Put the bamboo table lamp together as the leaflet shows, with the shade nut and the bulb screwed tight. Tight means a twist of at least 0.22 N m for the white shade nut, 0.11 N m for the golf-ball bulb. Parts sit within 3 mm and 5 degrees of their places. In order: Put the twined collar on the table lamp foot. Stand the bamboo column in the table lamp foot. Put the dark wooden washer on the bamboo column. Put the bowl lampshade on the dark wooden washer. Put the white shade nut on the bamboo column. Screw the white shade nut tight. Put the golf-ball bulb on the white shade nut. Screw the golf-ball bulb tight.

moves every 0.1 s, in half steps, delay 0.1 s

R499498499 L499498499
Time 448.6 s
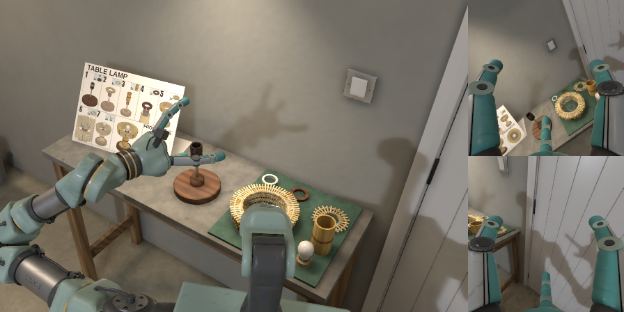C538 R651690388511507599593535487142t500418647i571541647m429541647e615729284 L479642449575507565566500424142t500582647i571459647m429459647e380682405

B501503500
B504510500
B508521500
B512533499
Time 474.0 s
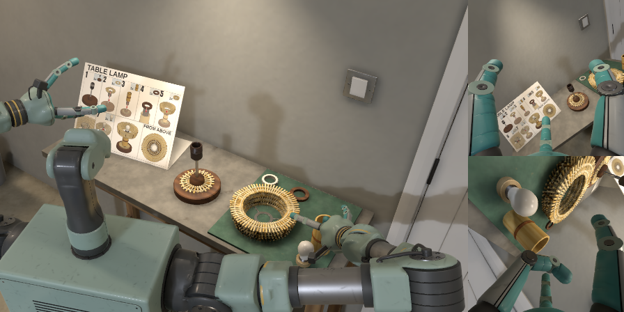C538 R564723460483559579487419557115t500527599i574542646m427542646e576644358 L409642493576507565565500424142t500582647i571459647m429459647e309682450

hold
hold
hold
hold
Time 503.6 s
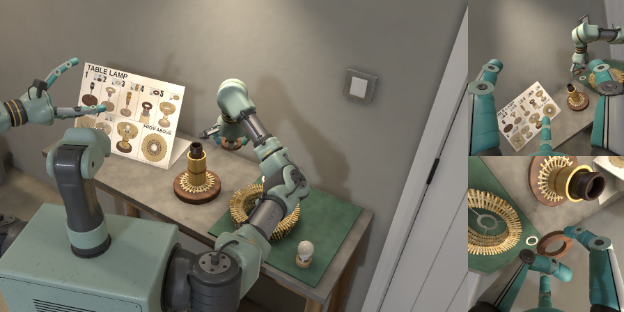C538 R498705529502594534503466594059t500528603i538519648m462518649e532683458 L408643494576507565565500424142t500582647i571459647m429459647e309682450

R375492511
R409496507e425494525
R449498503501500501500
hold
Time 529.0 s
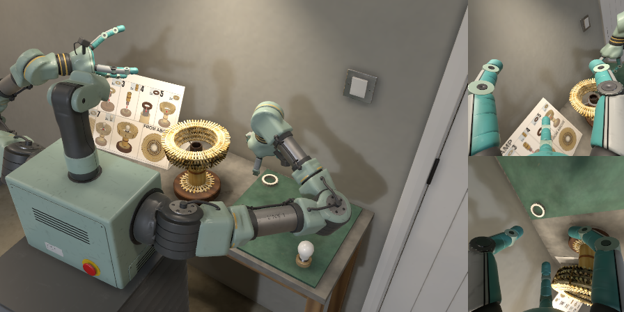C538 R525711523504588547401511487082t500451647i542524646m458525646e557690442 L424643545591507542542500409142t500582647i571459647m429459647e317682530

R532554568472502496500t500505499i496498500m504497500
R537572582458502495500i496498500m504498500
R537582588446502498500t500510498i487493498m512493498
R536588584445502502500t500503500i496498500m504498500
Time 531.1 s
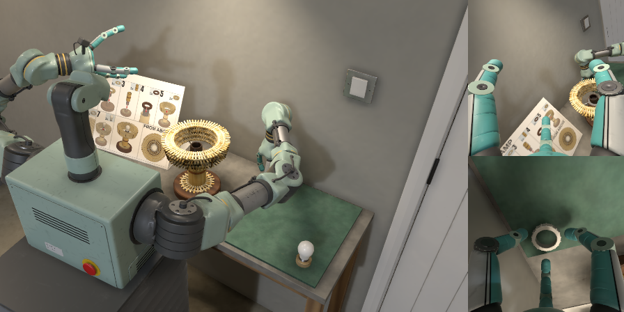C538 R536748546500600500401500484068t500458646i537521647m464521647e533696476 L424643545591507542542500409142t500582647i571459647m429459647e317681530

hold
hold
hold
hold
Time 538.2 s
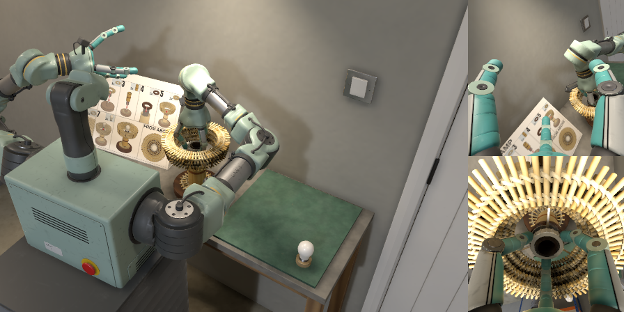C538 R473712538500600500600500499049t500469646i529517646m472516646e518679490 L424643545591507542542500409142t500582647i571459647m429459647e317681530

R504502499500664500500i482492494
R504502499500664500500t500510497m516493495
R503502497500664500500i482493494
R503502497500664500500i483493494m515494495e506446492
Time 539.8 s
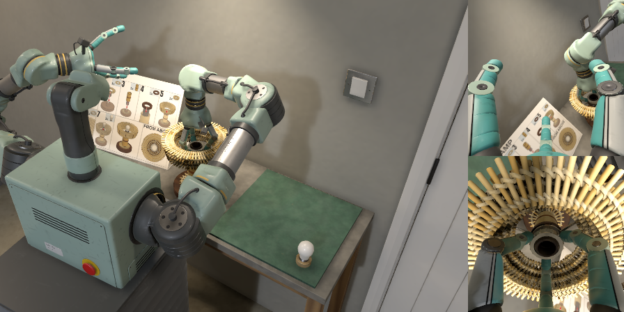C538 R474713538500600500402500519050t500468646i529517646m472516646e518642484 L424643545591507542542500409142t500582647i571459647m429459647e317681530

R500502497500664500500
R500502497500664500500e469464499
R500502497500664500500e479480500
R500502497500666500500i483494495m515493495e491496502
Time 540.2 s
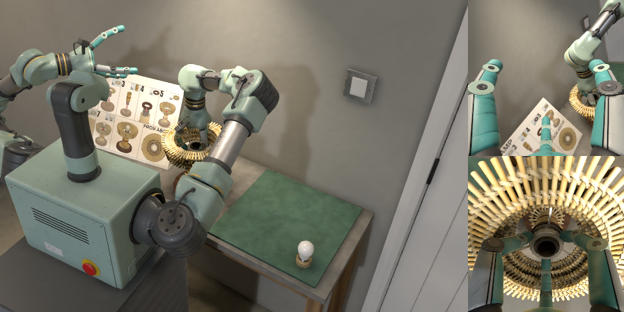C538 R474713538501600500457500590050t500468646i529517646m472516646e513634483 L424643545591507542542500409142t500582647i571459647m429459647e317681530

R500502497500666500500e497504503
R501502499500664500500e500508506
R501502499500664500500e498506504
R501502499500664500500e497502503
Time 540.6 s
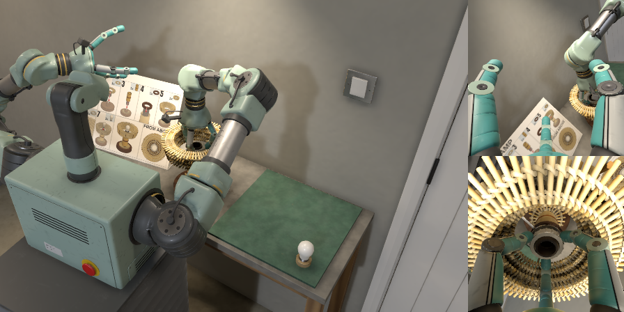C538 R473713538500600499539500592050t500468646i529517646m472516646e512632483 L424643545591507542542500409142t500582647i571459647m429459647e317682530

R501502499501664499500e497502503
R501502499501664499500
R501502499501658499500
R501502499500618500500
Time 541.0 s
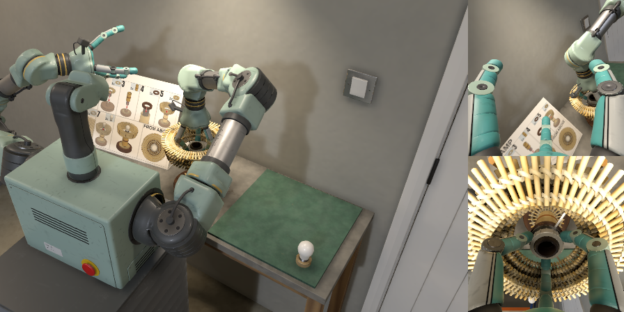C538 R473713538500600500594500533050t500468646i529517646m472516646e511632483 L424643545590507542542500409142t500582647i571459647m429459647e317681530

R503502497500574500500
hold
hold
hold
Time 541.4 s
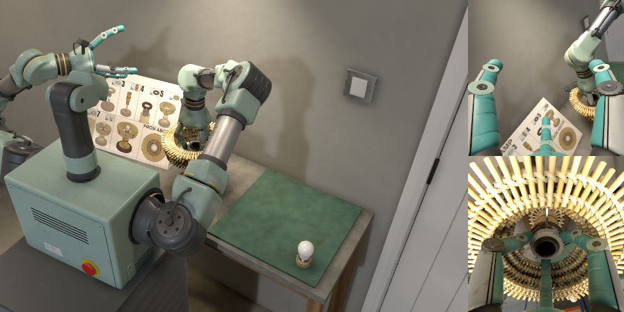C538 R473713538500600500600500494050t500468646i529517646m472516646e508628482 L424643545591507542542500409142t500582647i571459647m429459647e317681530

hold
R504500499t500508497i488494496m512495496
R504498499500498500500t500503499i496498499m504498499
R504496499500486500500t500499500i500501500m499500500
R504494499500468500500t500498500i502502500m499501500
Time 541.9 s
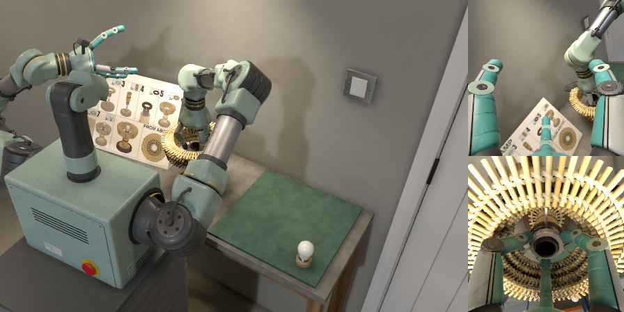C538 R473713538500600500600500492050t500467646i529517646m471516646e508628482 L424643545591507542542500409142t500582647i571459647m429459647e317681530

R503488500500428500500t500497500i503502500m498502500
R501484499500388500500t500497500i503502500m498503500
R500482497501356501500i502501500
R502484496501340501500
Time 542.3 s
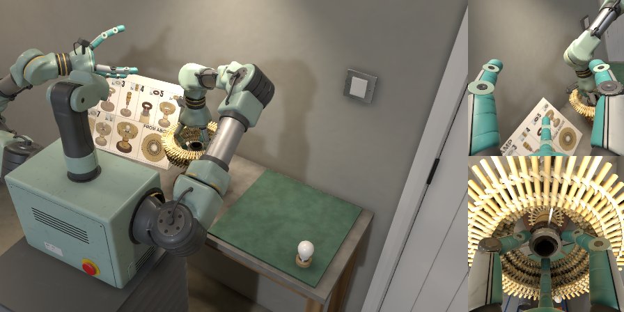C538 R474712538500600499599500512056t500464646i531519646m469517646e510630482 L424643546591507542542500409142t500582647i571459647m429459647e317681530

R502490496501334501500t500499500m499501500
R503494497500332500500t500499500m499501500
R501496499500330500500t500499500i501500500
R501496499500330500500t500499500
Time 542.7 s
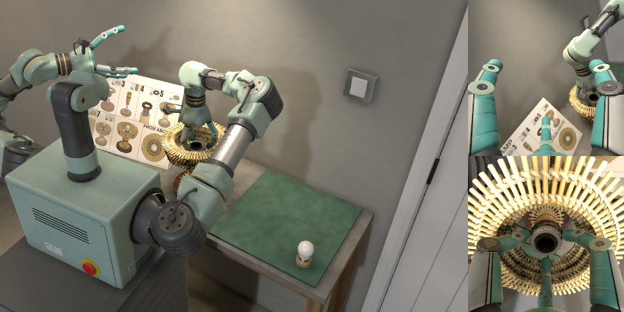C538 R474710538500600499551501586060t500462646i533519646m467519646e516639483 L424643545591507542542500409142t500582647i571459647m429459647e317681530

R501498499501330501500
R500498497501330501500m499500500
R500498497501330501500e512574513
R502498496500330500500
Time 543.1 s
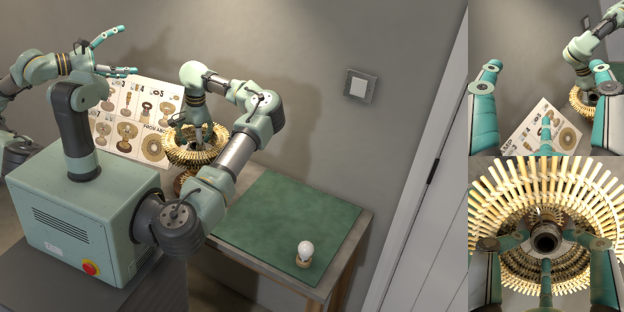C538 R474710539500600500467500594061t500461646i533519646m467519646e520649485 L424643545591507542542500409142t500582647i571459647m429459647e317681530

R502498496500330500500
R502498496500330500500e498574515
R500498497500330500500
R500498497500332500500
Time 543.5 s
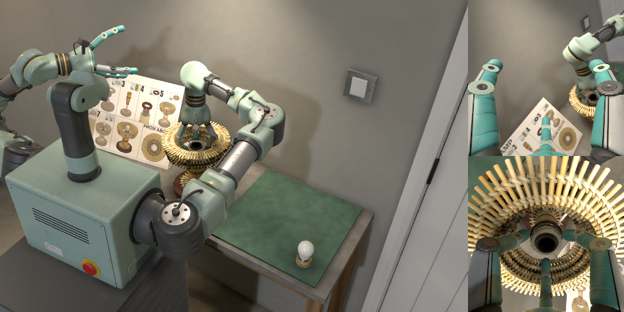C538 R474710538500600499406500535062t500461646i533519646m466519646e521659487 L424643545591507542542500409142t500582647i571459647m429459647e317681530

R501498499500332500500e487574515
R501498499500332500500 Le501504501
R500498497501332501500
R500500497501334501500e485554508
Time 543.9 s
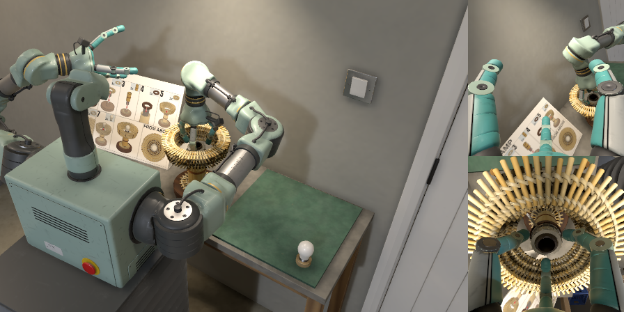C538 R474710538500600499413500451062t500461646i533519646m466519646e520669489 L424642545591507542542500409142t500582647i571459647m429459647e317681530

R502498496501336501500e491528505
R501496499500338500500
R500496497500338500500e494506503
R500498497500338500500e496508501
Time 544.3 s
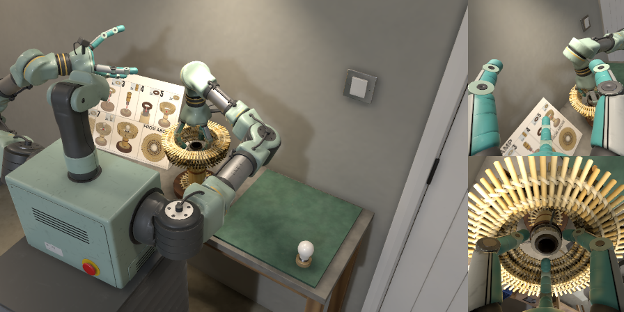C538 R474710538500600500480500402062t500461646i533519646m466519646e518676490 L424643546590507542542500409142t500582647i571459647m429459647e317682530

R500498497501338501500e499498501
R502498496501338501500e499502501
R502498496501338501500e499504501
R502500496500338500500
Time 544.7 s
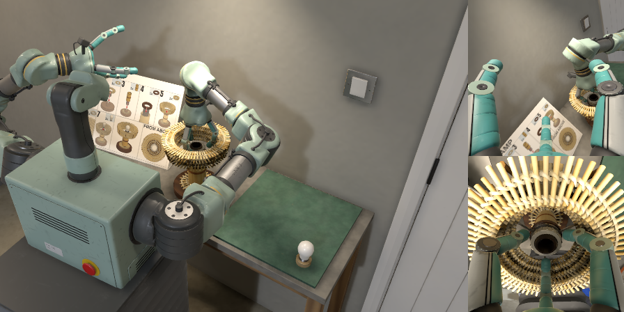C538 R474711539500600499550499413062t500461646i533519646m466519646e518676490 L424643545591507542542500409142t500582647i571459647m429459647e317681530

R502502496500338500500
R500506497500334500500
R500504497500358500500
R500504497500404500500
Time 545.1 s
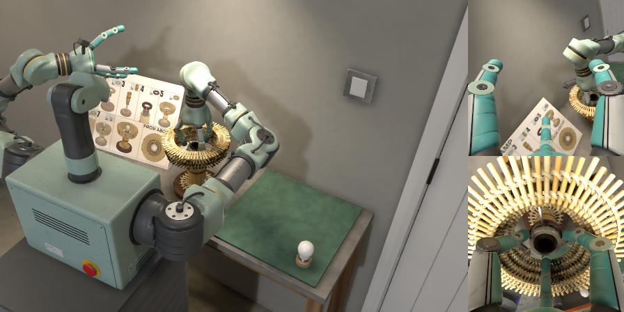C538 R474711538500600500599500489062t500461646i533519646m466519646e517679490 L424643545590507542542500409142t500582647i571459647m429459647e317682530

hold
R500498497500480500500
R500498497
hold
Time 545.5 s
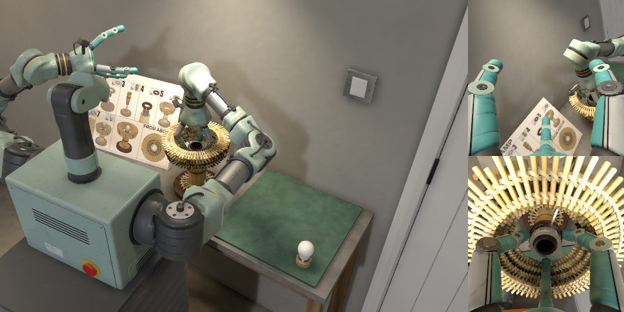C538 R474712538500600500595500530062t500461646i533519646m466519646e516682491 L424643545591507542542500409142t500582647i571459647m429459647e317682530

hold
hold
R500500497t500504500i497498500m504498500
R500502497
Rt500504500i497498500m504498500
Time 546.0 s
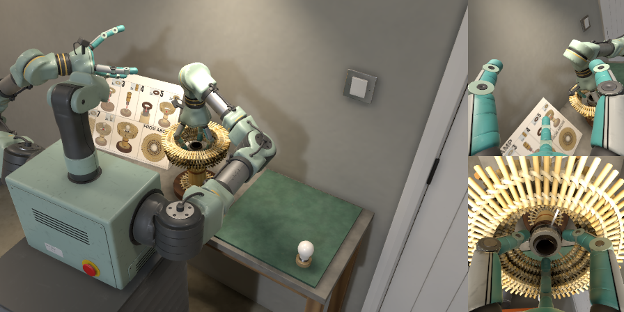C538 R474712538500600499595500531060t500462646i533519646m467519646e516682491 L424643545591507542542500409142t500582647i571459647m429459647e317682530

R499502496501508501500t500504500i497498500m504498500
R500500494500546500500t500501500i500500501m501500500e507484496
R502500496500592500500t500508498i490494497m511493497
R501498499500630500500t500516495i479488492m522487491
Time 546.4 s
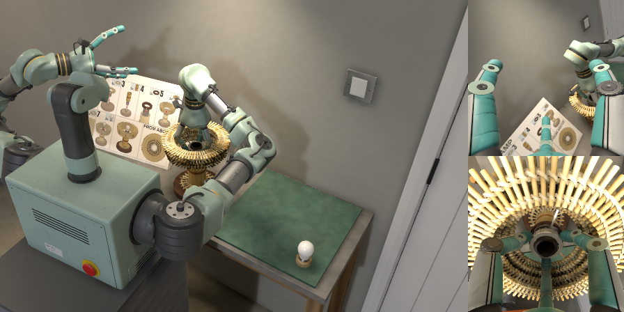C538 R473713538500600499596500527052t500466646i530517646m470518646e516683491 L424643545591507542542500409142t500582647i571459647m429459647e317682530

R501500499501650499500t500520492i475486488m525485488
R500498497501658499500t500517494i479489491m521487491
R501498499501660499500t500513496i482491493m517489493
R501498499503662500500t500512496i484492494m516490494
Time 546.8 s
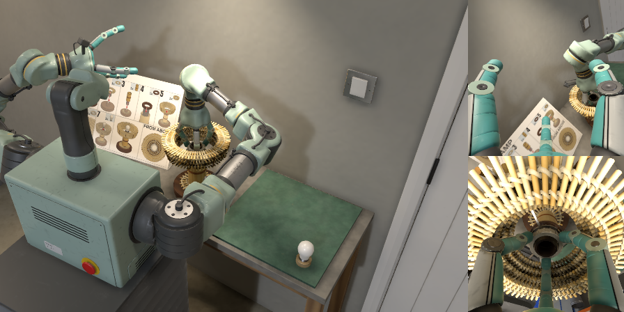C538 R473713538501600499586499450047t500469646i528516646m473516646e519675490 L424643545591507542542500409142t500582647i571459647m429459647e317681529

R501498499503662500500t500510497i486492495m514491495
R500498497501662499500i487493495m513491495e505450493
R500498497500662500500t500509497m513492495
R500498497500662500500i488493495m512492495
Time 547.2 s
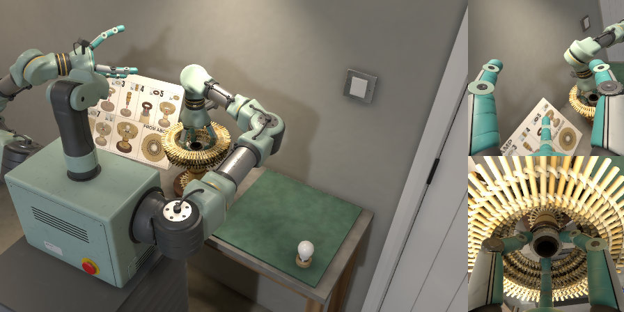C538 R473713538500600500521500402048t500468646i528516646m473516646e521665488 L424643545591507542542500409142t500582647i571459647m429459647e317681529

R501498499500664500500i488493496
R501498499501664499500m511492496
R502498496501662499500
R502498496500662500500i486494495
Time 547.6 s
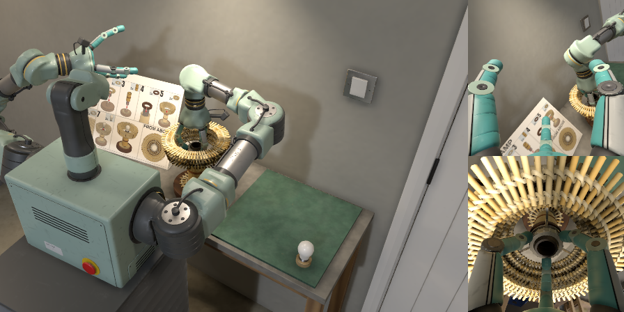C538 R473713538500600500441500419048t500468646i529515646m473517646e521657487 L424643545591507542542500409142t500582647i571459647m429459647e317681530

R502498496500662500500
R500498497500662500500
R500498497500662500500t500510497m512491495
R500498497500662500500
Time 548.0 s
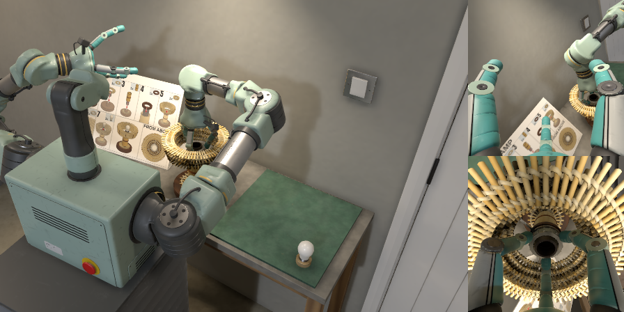C538 R473713538500600500401500489048t500468646i528516646m473516646e519647485 L424643546591507542542500409142t500582647i571459647m429459647e317681530

R500498497500662500500
R500498497500662500500
R500498497500664500500
R500498497500664500500e466460496
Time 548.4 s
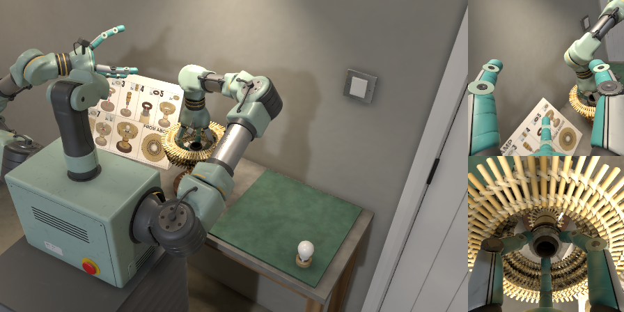C538 R473713538500600500425500566048t500468646i528516646m473515646e515638484 L424643545591507542542500409142t500582647i571459647m429459647e317681530

R500498497500664500500t500511496i487493495m514492495e479480498
R501498499500662500500e490498501
R500498497500662500500e498506504
R500498497500662500500t500512496i486492495m515491494e496502504
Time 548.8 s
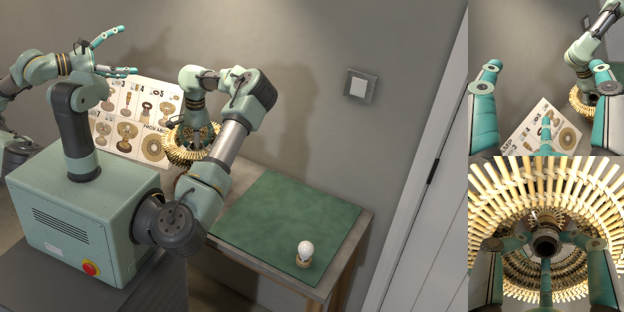C538 R473713538500600500499500600048t500468646i528515645m472516646e512633483 L424643545590507542542500409142t500582647i571459647m429459647e317682530

R500498497500662500500t500513496i485492495e496502504
R500498497500662500500e497502503
R500498497501662499500e494500503
R500498497501662499500
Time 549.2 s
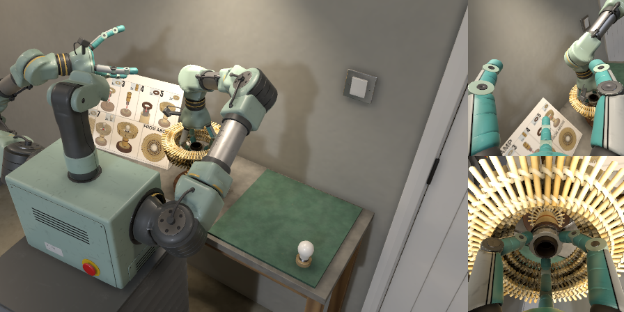C538 R473713538500600499566500575048t500468646i528515646m472516646e511632483 L424643545591507542542500409142t500582647i571459647m429459647e317682530

R500498497501656499500
R500498497500618500500
hold
Rt500511497i486492495m514491495
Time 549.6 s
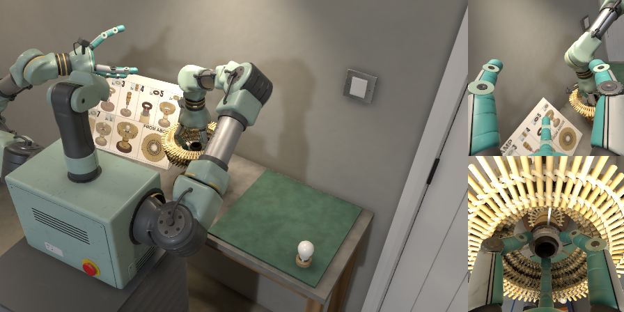C538 R473713538500600500600500501048t500468646i528516646m472516646e508629482 L424643545590507542542500409142t500582647i571459647m429459647e317682530

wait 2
Rt500510497i488492495m513491495
Rt500508498i491494497m510493497
Rt500503499i497498499m503498499
R500496497500498500500t500499500i500501500m499500500
R500496497500488500500t500498500i502501500m498501500
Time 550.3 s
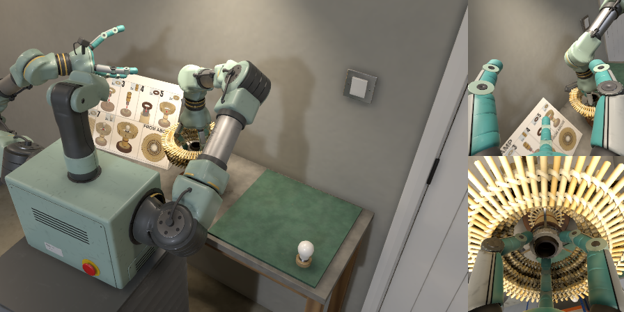C538 R473713538500600499600500492050t500468646i528516646m472517646e507628482 L424643545591507542542500409142t500582647i571459647m429459647e317682530

R502494496500468500500t500497500i503501500m498501500
R502490496500428500500t500496500i503501500m497502500
R502484496500388500500t500497500
R502482496501356501500i502501500
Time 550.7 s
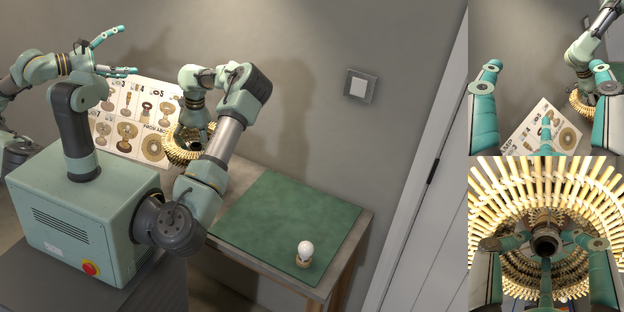C538 R473713538500600499599500512057t500464646i531518646m469518646e508629482 L424643546590507542542500409142t500582647i571459647m429459647e317682530

R503484497501340501500t500499500i502501500m499501500
R503490497501334501500t500499500m499500500
R501494499500332500500
R500496497500330500500t500499501
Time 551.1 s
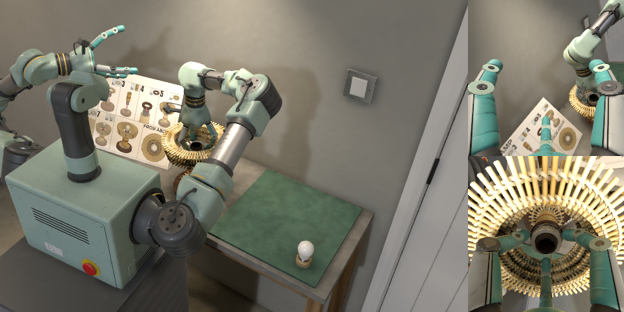C538 R473711538500600500560500580060t500462646i533519646m467519646e515636483 L424643545591507542542500409142t500582647i571459647m429459647e317681530

R501496499500330500500
R503498497500330500500
R502498496500330500500i500501501
R502498496500330500500
